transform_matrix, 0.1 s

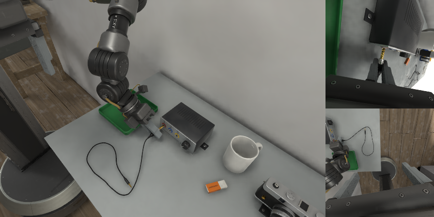R 526 -38 346, 0 0 -100, 0 -100 0, 110. L 654 202 33, 66 13 -74, 75 -15 65, 10. Camera 854 -120 565, -33 59 -73, 84 54 5
right matrix: 1.000 -0.001 -0.001 0.526 -0.001 -1.000 -0.002 -0.038 -0.001 0.002 -1.000 0.346; gripper: 0.110
left matrix: 0.026 0.748 0.663 0.654 0.980 -0.149 0.130 0.202 0.196 0.647 -0.737 0.033; gripper: 0.010

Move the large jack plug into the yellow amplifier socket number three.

right matrix: 1.000 -0.001 0.000 0.526 -0.001 -1.000 0.000 -0.041 0.000 0.000 -1.000 0.347
left matrix: 0.033 0.748 0.663 0.652 0.980 -0.154 0.125 0.184 0.195 0.646 -0.738 0.033; gripper: 0.000
